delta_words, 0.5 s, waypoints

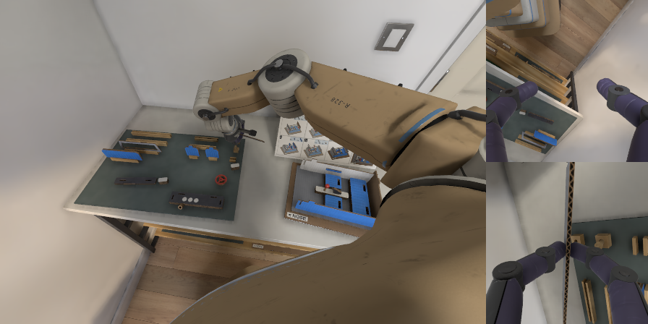R -6 525 554, 25 78 57, -31 62 -72, 0, tips 0 -8 146, 0 8 146. L -339 147 -92, -1 100 0, -87 -1 -49, 60, tips 0 39 146, 0 -38 146. Base. Head -31 52. Camera 650, 0 78 62, 100 0 0

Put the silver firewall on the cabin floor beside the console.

R right 72 up 18 near 55 tipnear 17 ccw 26 tipright 11 open 1t500507497i500492497 L right 1 close 1t500500500i500500500 B500500500
